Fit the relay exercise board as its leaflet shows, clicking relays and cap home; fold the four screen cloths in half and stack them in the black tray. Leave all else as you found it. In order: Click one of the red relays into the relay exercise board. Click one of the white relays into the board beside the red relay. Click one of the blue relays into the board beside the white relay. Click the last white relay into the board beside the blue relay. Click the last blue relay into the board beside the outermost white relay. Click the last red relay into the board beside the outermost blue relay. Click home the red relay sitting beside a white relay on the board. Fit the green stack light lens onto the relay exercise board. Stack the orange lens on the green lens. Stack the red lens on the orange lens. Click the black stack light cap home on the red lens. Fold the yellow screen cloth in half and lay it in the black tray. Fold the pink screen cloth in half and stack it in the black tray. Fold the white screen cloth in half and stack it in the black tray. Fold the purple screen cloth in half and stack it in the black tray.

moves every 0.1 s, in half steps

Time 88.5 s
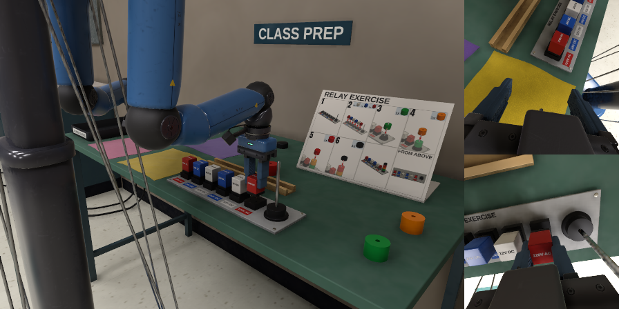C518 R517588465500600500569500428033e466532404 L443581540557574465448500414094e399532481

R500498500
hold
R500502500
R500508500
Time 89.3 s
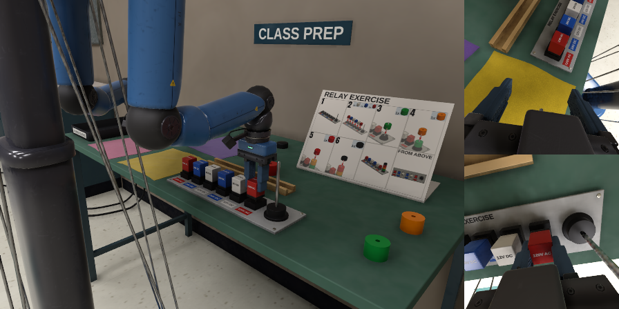C518 R517591465500600499569500428033e466532404 L443581540557574465448500414094e399532481

R500512500
R500514500
R500516500
R500518500
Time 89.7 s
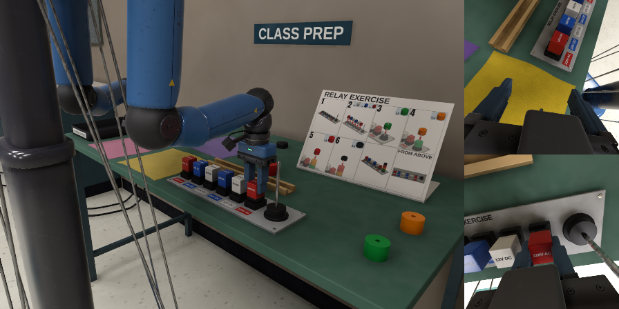C518 R517592465500600500569499428033e466532404 L442581540558574465448500414094e399532481

R500522500
R500522500
R500520500
R500524500
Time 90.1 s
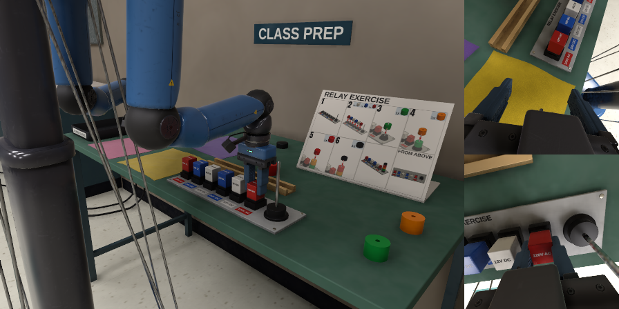C518 R517593465500600500569499428033e466532404 L442581540558574466448500414094e399532481

hold
hold
R500518500
R500512500
R500506500
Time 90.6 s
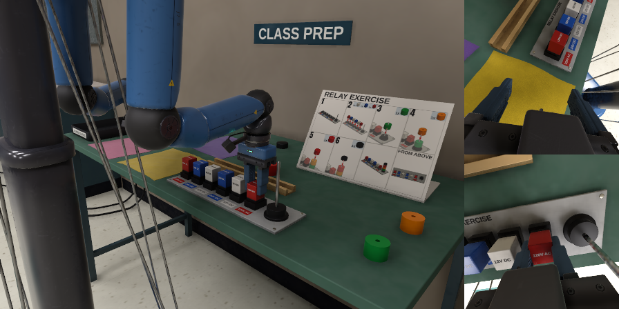C518 R517593465500600500569499428033e466532404 L442581540558574465448500414094e399532481

R500500500
R500498500
R500496500
hold
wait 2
